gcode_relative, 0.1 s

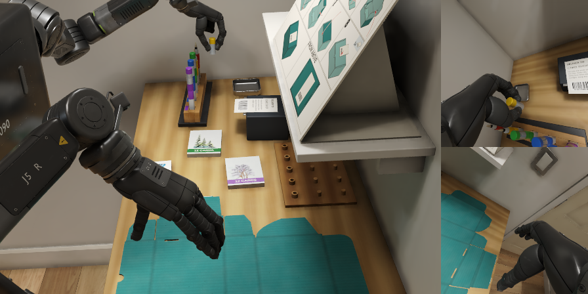R 406 -199 262, 0 0 -100, 100 0 0, 96, tips 15 -12 123, 21 106 124, 4 106 125, -13 107 122, -28 104 102. L 298 658 192, 2 -1 -100, -78 -63 -1, 8, tips 15 -37 123, 24 -60 124, 7 -60 124, -10 -43 56, -22 -42 51. Base. Camera 598 -794 807, -17 83 -54, 99 17 -5

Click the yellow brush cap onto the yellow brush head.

T2 G91 G1 X-13.7 Y11.8 Z1.5 A0.0 B0.4 C0.1 S0.0
